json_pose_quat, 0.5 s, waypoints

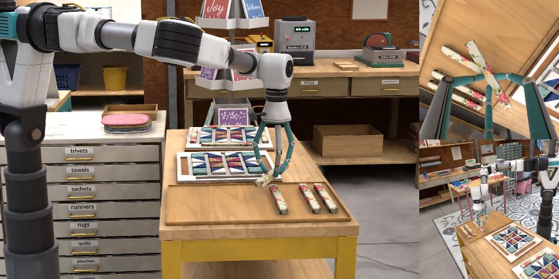R 382 -632 73, 0 0 -100, 74 67 0, 27, tips 0 -19 199, 19 11 200, -16 8 199. Base. Camera -1029 -1544 605, 75 61 -25, 63 -78 -1
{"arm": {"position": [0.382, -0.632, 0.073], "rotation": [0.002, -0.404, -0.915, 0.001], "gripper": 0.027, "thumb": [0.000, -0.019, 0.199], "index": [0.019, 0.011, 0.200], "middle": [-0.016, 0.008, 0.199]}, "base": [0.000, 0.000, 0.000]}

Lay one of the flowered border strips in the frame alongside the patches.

{"arm": {"position": [0.394, -0.515, 0.073], "rotation": [0.004, -0.669, -0.743, 0.000], "gripper": 0.011, "thumb": [0.000, -0.017, 0.198], "index": [0.013, 0.007, 0.198], "middle": [-0.013, 0.008, 0.198]}}
